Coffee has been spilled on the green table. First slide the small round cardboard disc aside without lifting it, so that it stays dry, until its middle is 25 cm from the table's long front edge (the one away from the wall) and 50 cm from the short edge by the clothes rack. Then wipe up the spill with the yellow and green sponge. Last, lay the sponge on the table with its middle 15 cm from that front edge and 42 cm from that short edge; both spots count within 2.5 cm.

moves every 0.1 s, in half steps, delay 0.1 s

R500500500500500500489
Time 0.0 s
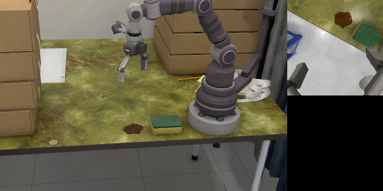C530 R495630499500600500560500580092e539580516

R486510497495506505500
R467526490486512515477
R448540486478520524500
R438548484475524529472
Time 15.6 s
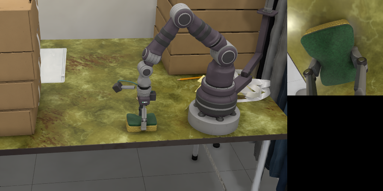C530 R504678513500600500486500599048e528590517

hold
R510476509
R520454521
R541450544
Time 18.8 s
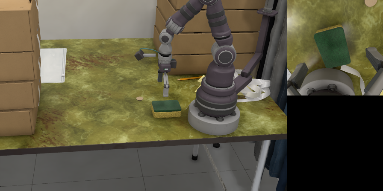C530 R519659537500600500486500599092e547575527

hold
hold
R500498500
hold
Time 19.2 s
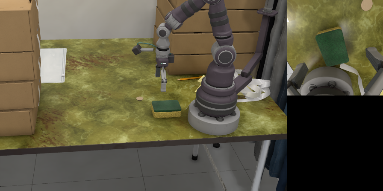C530 R518656537500600500486500599092e549575527

hold
hold
hold
hold
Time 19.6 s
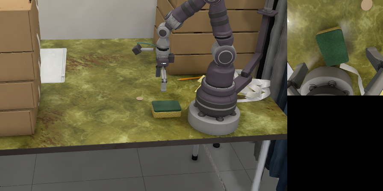C530 R518656537500600500486500599092e550575527

hold
hold
hold
hold
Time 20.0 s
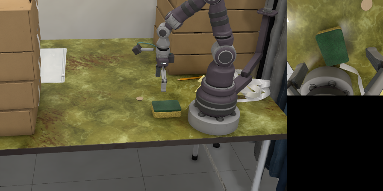C530 R518656537500600500486500599092e550575527

hold
hold
hold
hold
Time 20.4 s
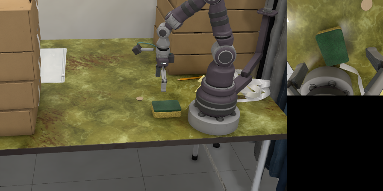C530 R518656537500600500486500599092e550575527

hold
